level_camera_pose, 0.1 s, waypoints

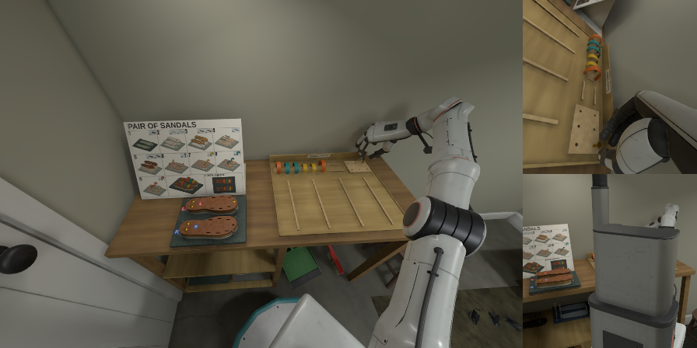R 491 518 618, 12 96 24, -90 0 43, 13, tips 21 49 177, 34 84 179, 9 83 178, -14 57 94, -31 55 85. Base. Head 43 46. Camera 1386, 0 72 69, 100 0 0
R623629405512596524410500543013t500500500i500500500m500500500r500500500l500500500 B500500500 E500500

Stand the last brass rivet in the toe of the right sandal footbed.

R623631405512596524410500543014l501501499 E498500
